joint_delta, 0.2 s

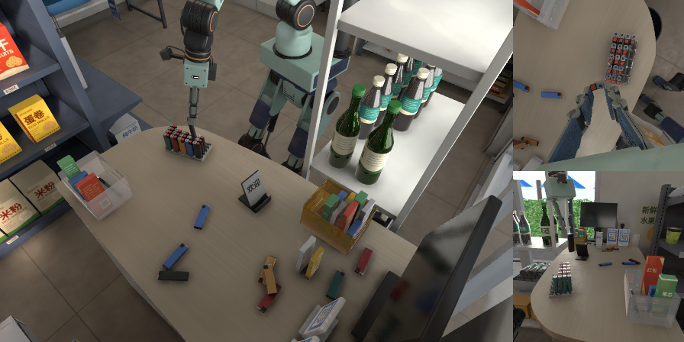R joints 8 24 28 99 -23 52 69, 554 102 208, 20 -6 -98, -62 -78 -8, 22. Torso joints 383. Base. Camera 923 776 866, -43 -47 -77, -74 67 0

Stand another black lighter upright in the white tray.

R602422566625553400265492 B500500500
